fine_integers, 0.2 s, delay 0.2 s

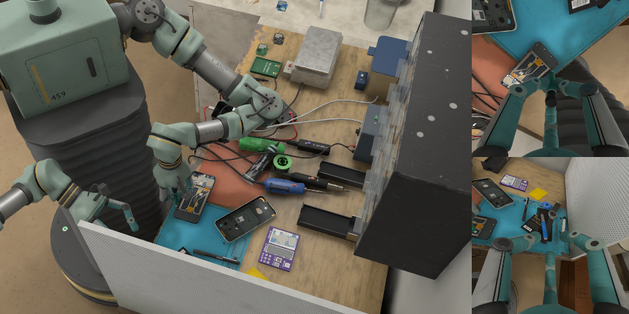R 411 -30 141, 71 50 -50, 49 -86 -15, 36, tips 0 -26 146, 23 13 147, -22 12 146. L 330 134 95, 1 0 -100, 50 -87 0, 6, tips 0 14 146, 9 -5 147, -8 -3 146. Base. Camera 1015 -79 1259, -50 29 -82, 48 87 1
41089,-3002,14112,-23774,-5285,-12943,3550,0,-2593,14647,2282,1315,14679,-2167,1245,14615,33001,13436,9500,30344,8090,90,607,0,1396,14594,947,-469,14659,-793,-327,14580,0,0,0

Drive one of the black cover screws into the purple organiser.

41109,-3001,14119,-23775,-5288,-12946,3574,0,-2535,14609,2228,1325,14621,-2191,1249,14618,32771,13045,9165,21936,22501,2,3320,100,-1901,12194,-2134,2133,11468,1796,1667,12190,-10,9,1
